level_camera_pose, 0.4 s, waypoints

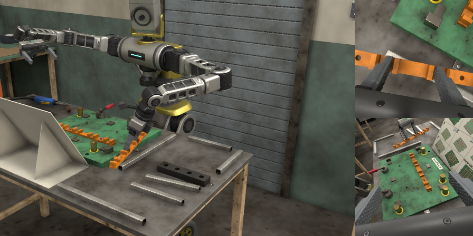R -603 422 1784, 65 42 -63, -70 0 -71, 110. L -164 635 1358, -40 91 12, 29 0 96, 69. Base. Camera 726, 1 36 93, 100 -2 0
R349606696565542437430500429110 L459659589460591512529500596069 B500500500

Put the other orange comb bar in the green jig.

R349605696565542436430500429110 L437658604458591493484501599059
